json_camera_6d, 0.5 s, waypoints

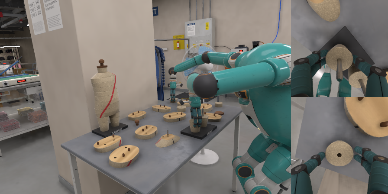R 245 11 1693, 7 97 25, -23 26 -94, 74, tips 0 -45 145, 12 45 146, -12 45 146. L 269 134 1055, 8 97 24, -2 -24 97, 56, tips 0 38 145, 12 -36 147, -12 -36 147. Base. Camera 1195, -7 -97 -24
{"right": {"position": [0.245, 0.011, 1.693], "rotation": [0.970, -0.010, -0.242, -0.232, 0.256, -0.939], "gripper": 0.074, "thumb": [0.000, -0.045, 0.145], "index": [0.012, 0.045, 0.146], "middle": [-0.012, 0.045, 0.146]}, "left": {"position": [0.269, 0.134, 1.055], "rotation": [-0.997, 0.080, -0.002, -0.021, -0.239, 0.971], "gripper": 0.056, "thumb": [0.000, 0.038, 0.145], "index": [0.012, -0.036, 0.147], "middle": [-0.012, -0.036, 0.147]}, "base": [0.000, 0.000, 0.000]}

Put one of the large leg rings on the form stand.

{"right": {"position": [0.246, 0.024, 1.695], "rotation": [0.970, -0.009, -0.242, -0.232, 0.256, -0.938], "gripper": 0.049, "thumb": [0.000, -0.040, 0.145], "index": [0.012, 0.036, 0.146], "middle": [-0.012, 0.036, 0.146]}, "left": {"position": [0.255, 0.114, 1.053], "rotation": [-0.997, 0.080, -0.015, -0.034, -0.236, 0.971], "gripper": 0.106, "thumb": [0.000, 0.064, 0.146], "index": [0.012, -0.063, 0.147], "middle": [-0.012, -0.064, 0.147]}, "base": [0.000, 0.000, 0.000]}
